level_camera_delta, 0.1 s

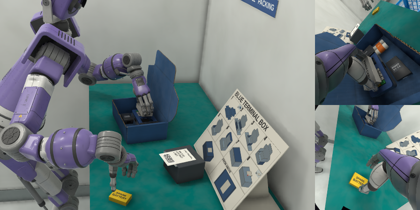R -75 749 940, -1 100 0, 38 0 92, 68, tips 15 5 124, 21 88 126, 4 88 125, -13 88 122. L -21 747 1466, 21 98 5, -33 2 95, 92, tips 15 5 125, 21 -103 125, 4 -101 126, -13 -98 122. Base. Camera 1646, 3 45 89, 100 -6 0

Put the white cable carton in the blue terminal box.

R499509497t500500500i500501500m500499500r500500500 L499504500500500500485t500488502i500507502m500504500r500500501
